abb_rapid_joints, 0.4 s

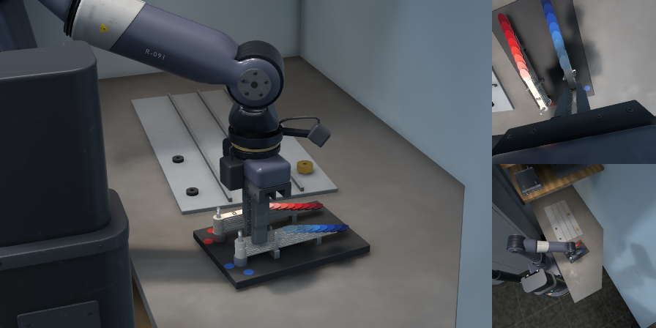R joints 111 4 107 0 69 -28, -44 -277 841, 0 0 -100, -99 -14 0, 11. Torso joints 293. Base. Camera -954 25 1402, 86 -27 -43, -31 -95 -1
MoveAbsJ [110.5,3.8,107.4,-0.1,69.1,-28.3], vmax, fine, tool0;
g_MoveTo 11.4;
Set_torso [292.9];
Set_base [0.0,0.0,0.0];

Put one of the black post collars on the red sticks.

MoveAbsJ [110.5,3.6,107.1,0.0,69.4,-28.2], vmax, fine, tool0;
g_MoveTo 25.9;
Set_base [0.1,0.0,0.0];
